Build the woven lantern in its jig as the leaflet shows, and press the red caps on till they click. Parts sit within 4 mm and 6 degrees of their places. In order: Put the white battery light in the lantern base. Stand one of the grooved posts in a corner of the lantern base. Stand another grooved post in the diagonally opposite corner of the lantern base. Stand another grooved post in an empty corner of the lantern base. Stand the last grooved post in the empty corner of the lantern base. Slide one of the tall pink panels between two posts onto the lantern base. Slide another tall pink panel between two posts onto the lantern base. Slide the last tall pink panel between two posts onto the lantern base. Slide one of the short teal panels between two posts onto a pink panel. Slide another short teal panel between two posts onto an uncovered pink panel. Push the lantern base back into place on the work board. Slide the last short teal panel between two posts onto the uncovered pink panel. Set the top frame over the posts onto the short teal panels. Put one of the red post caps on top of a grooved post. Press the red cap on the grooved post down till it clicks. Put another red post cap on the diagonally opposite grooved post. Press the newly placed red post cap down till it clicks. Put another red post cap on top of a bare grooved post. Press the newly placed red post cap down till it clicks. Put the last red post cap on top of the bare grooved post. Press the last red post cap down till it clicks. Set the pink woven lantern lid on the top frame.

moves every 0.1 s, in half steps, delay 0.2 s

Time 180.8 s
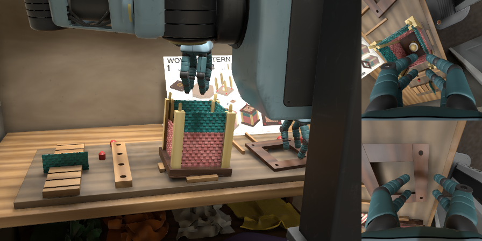C517 R579590477499600502532502405045t519469631i519531631m481531631r481469631e644493475 L508545462501600507465507407015t518516631i519485631m481485631r481516631e440499425

L456498510503618501500e483504455
L456498510505618502500
L455500508507618501500
L455502508507618501500
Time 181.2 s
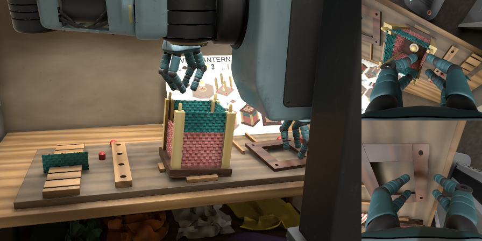C517 R579590477499600502532502405045t519469631i519531631m481531631r481469631e644494475 L500545464506600506415508449015t518516631i519485631m481485631r481516631e437500416

L455504508509614500500
L460506508509602500500
L463512506509590500500
L459516506509590500500
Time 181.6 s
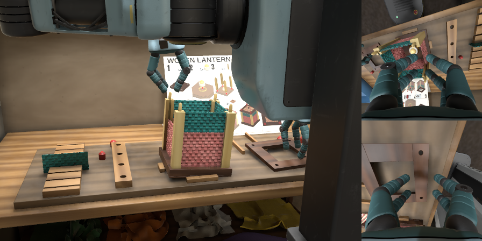C517 R579590477499600502532502405045t519469631i519531631m481531631r481469631e644494475 L493545465510599505401509512015t518516631i519485631m481485631r481516631e435501409

L452520505511598499500
L445522506513606499500
L446526503513604500500
L455536503513588500500
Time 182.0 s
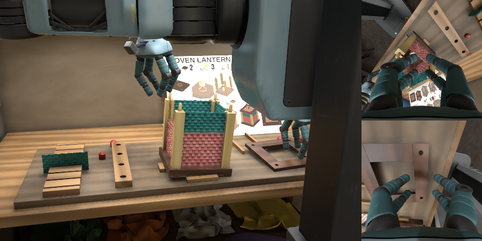C517 R579590477499600502532502405045t519469631i519531631m481531631r481469631e644494475 L485548467513599504422508562015t518516631i519485631m481485631r481516631e434502403

L470552503511568499500
L484584503508548498500
L495614503504534500500
L501636502504524500500
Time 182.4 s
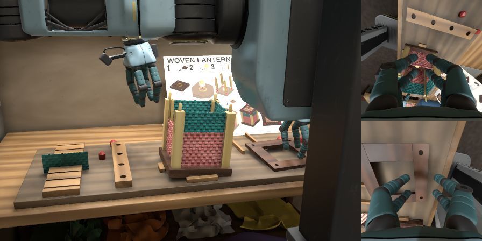C517 R579590477499600502532502405045t519469631i519531631m481531631r481469631e644494475 L478555467516599504460503592015t518516631i519485631m481485631r481516631e434503398

L503644501504520500500
L504636498504516500500
L505620497504514500500e505524531
L510596498e505518531
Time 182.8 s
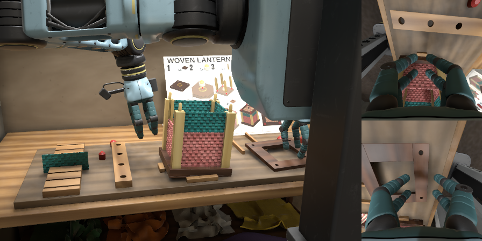C517 R579590477499600502532502405045t519469631i519531631m481531631r481469631e644494475 L478577468518598503474502597015t518516631i519485631m481485631r481516631e434506400

L511572499503504501500
L506544499
hold
hold
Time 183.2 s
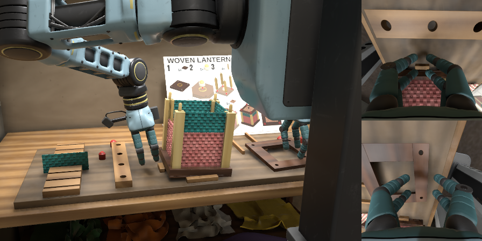C517 R579590477499600502532502405045t519469631i519531631m481531631r481469631e643493475 L479593468518598503479501598015t518516631i519485631m481485631r481516631e435510404

hold
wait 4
L502498499
hold
hold
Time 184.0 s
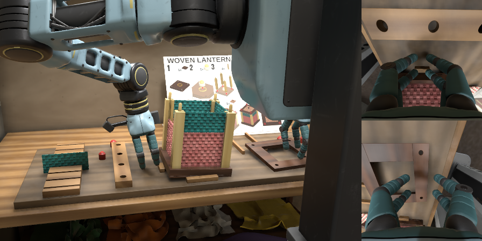C517 R579590477499600502532502405045t519469631i519531631m481531631r481469631e643493475 L479595469518598503479500598015t518516631i519485631m481485631r481516631e435510405

hold
L502498499
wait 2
L504498500
L509498500
L513498500501502502500
L513498500
L513500500
L511500499
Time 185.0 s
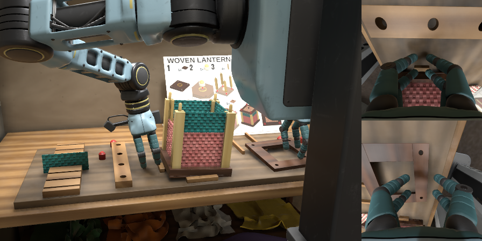C517 R579590477499600502532502405045t519469631i519531631m481531631r481469631e643493475 L480594469517598504479500598015t518516631i519485631m481485631r481516631e435511406

L509498500
L508498498
L506498499
L506498499
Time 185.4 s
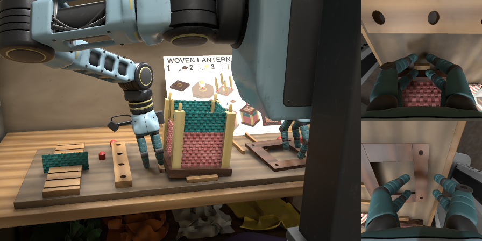C517 R579590477499600502532502405045t519469631i519531631m481531631r481469631e643493475 L482595469517599504480500598015t518516631i519485631m481485631r481516631e435511407

L506498499
L506498499
L506500499
L506500499
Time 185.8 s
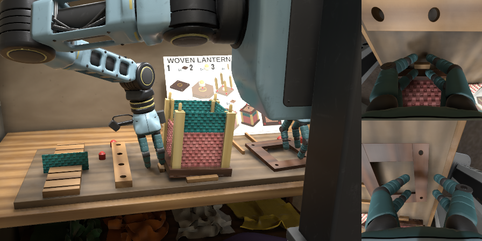C517 R579590477499600502532502405045t519469631i519531631m481531631r481469631e643493475 L482594469517599504480500598015t518516631i519485631m481485631r481516631e435511407

L506498499
hold
hold
hold
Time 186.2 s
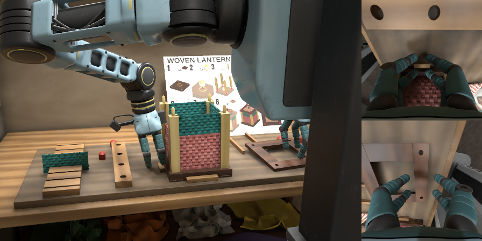C517 R579590477499600502532502405045t519469631i519531631m481531631r481469631e643493475 L483595469517599504479500598015t518516631i519485631m481485631r481516631e435511408

hold
hold
Lr500499500
hold
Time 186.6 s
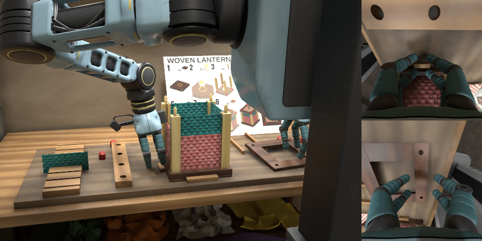C517 R578590477499600502532502405045t519469631i519531631m481531631r481469631e643493475 L483595469517599504479500598015t518516631i519485631m481485631r481516631e435511408

L499496498m500500501
L487492495
L477484493
L470470492500498500500
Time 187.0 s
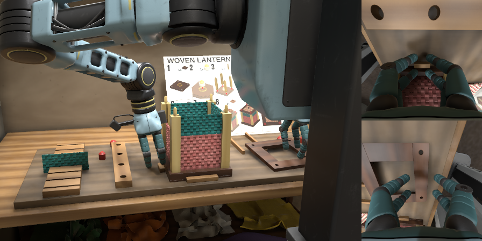C517 R579590477499600502532502405045t519469631i519531631m481531631r481469631e644493475 L483594469517599504479500598015t518516631i519485631m481484631r481515631e435511408

L466464494496480502500t500501500i500498500m500499499r500502500
L458466495492450502500
L447472496486418502500
L439476497483398501500m500499500
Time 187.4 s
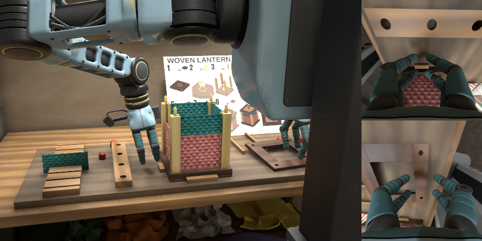C517 R579590477499600502532502405045t519469631i519531631m481531631r481469631e644493475 L478591469517599504477500597015t518516631i519484631m481484632r481515631e434509404

L437478496481388502500
L435480497484384503500
L435482497485382505500
L433482498485382505500
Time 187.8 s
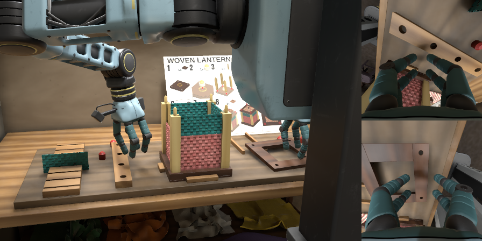C517 R579590477499600502532502405045t519469631i519531631m481531631r481469631e644493475 L469586468514599503432508573017t518517631i519483631m481483631r481517631e434507399

L433482498486382504500
L433482498486382504500
L435482497489380505500
L435482497489380505500
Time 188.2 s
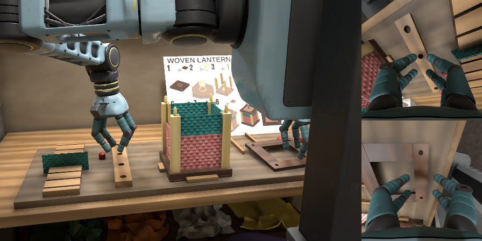C517 R579590477499600502532502405045t519469631i519531631m481531631r481469631e643493475 L457584468510599502401510513018t518517631i519483631m481483631r481517631e434506396

L435482497492380506500
L435484497492382506500
L435486497494382505500
L435486497494382507500
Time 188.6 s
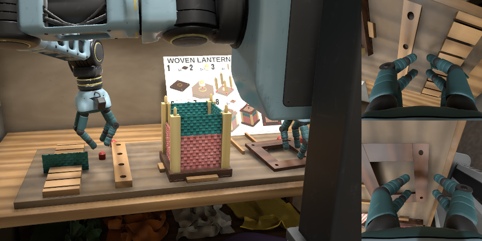C517 R579590477499600502532502405045t519469631i519531631m481531631r481469631e643493475 L446581468507600501416506446018t518517631i519483631m481483631r481517631e434505394

L435488497496382506500
L435490497496382506500
L444500498498396505500
L459516497498424505500
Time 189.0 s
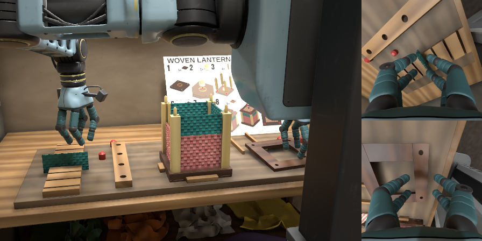C517 R579590477499600502532502405045t519469631i519531631m481531631r481469631e643493475 L435579468503600501468501405018t518517631i519483631m481483631r481517631e434504393

L477524498500454504500
L490520498
L496510497501492502500
hold
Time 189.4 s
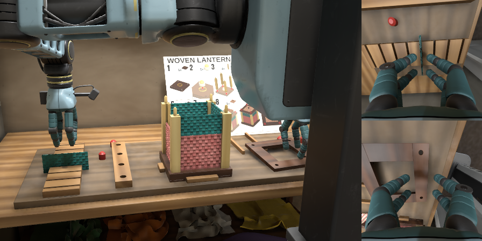C517 R579590477499600502532502405045t519469631i519531631m481531631r481469631e644493475 L426581468500600500517500401018t518517631i519483631m481483631r481517631e434505394

hold
hold
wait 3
L504518500500498500500
L504538500i500501500r500499500
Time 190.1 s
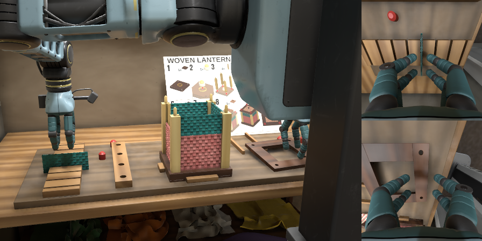C517 R579590477499600502532502405045t519469631i519531631m481531631r481469631e644493475 L426582468500600500520500402018t518517631i519483631m481483631r481517631e434505394

L504550500t500497499i500507498m500507498r500493498
L502546499t500498500i500503500m500502500r500498500
L502530499t500495498i500508497m500508497r500492497
Lt500500501i500499501m500499501r500501501
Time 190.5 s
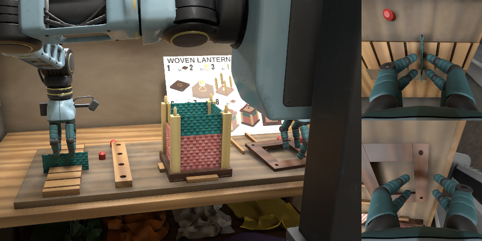C517 R579590477499600502532502405045t519469631i519531631m481531631r481469631e644493475 L426588468500600500521500402014t518516630i519485631m481485631r481514631e434506396

Lt500497499i500506498m500506498r500494498
L504500498t500499501i500502501m500501501r500499501
Lt500497501i500503501m500503501r500497501
Lt500498501i500502501
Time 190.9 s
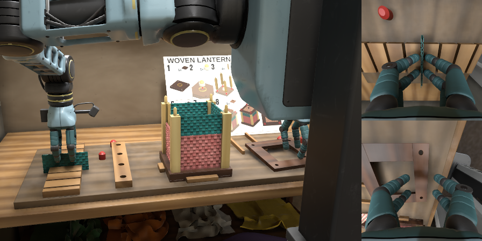C517 R579590477499600502532502405045t519469631i519531631m481531631r481469631e644493475 L426591468500600500521500402008t518513630i519489630m481489630r481511630e434507397

Lt500496501i500503501m500503501r500497501
Lt500495500i500504500m500504500r500496500
Lt500495500i500505500m500505500r500499500
Lt500497499i500505498m500505498r500495498
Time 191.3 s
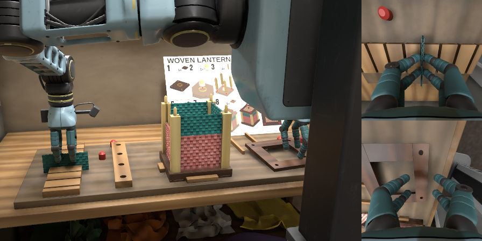C517 R579590477499600502532502405045t519469631i519531631m481531631r481469631e644493475 L426591468500600500521500402002t518510631i519492631m481491631r481509631e434507397

Lt500492495i500514493m500514493r500486493
Lt500487492i500521488m500521488r500478488
Lt500486492i500521487m500521487r500477487
Lm500520488r500478488
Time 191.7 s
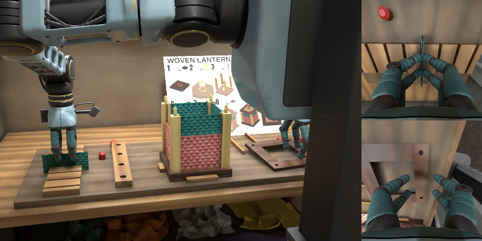C517 R579590477499600502532502405045t519469631i519531631m481531631r481469631e644493475 L426591468500600500521500402000t518508631i519493631m481493631r481508631e434507397

Li500520488
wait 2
L504476498
L510450498500506500500
L535424499500522500500
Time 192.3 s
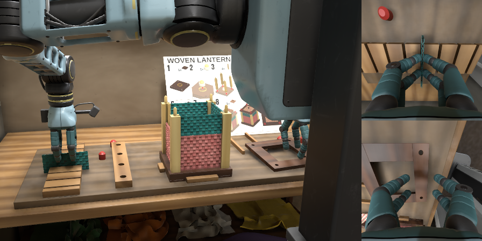C517 R579590477499600502532502405045t519469631i519531631m481531631r481469631e644493475 L426591468500600500521500402000t518508630i519494630m481493631r481507631e434507397

L564408501500542500500
L595404504500562500500
L614406504500576500500
L624408506500582500500
